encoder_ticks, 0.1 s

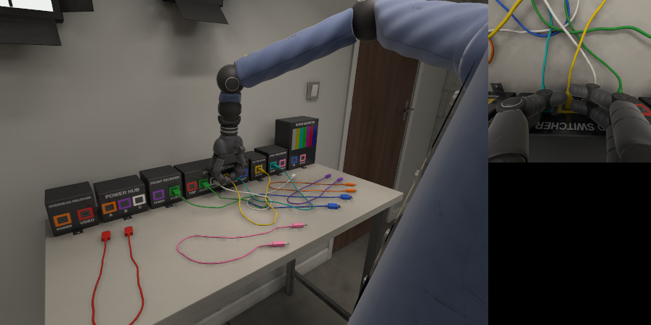R joints 112 32 -126 96 -62 11 64, 840 -223 46, 8 0 -100, 3 100 0, 2, tips 0 -15 160, 15 8 161, -15 12 161. Torso joints 659. Base. Camera 82 250 423, 77 -55 -33, -58 -81 0
3323,2414,615,3144,1340,2178,2777,2,0,-15,160,15,8,161,-15,12,161,659,0,0,2048

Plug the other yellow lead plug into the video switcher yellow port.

3319,2409,616,3133,1337,2184,2784,8,0,-19,158,15,18,160,-15,18,159,659,0,0,2048
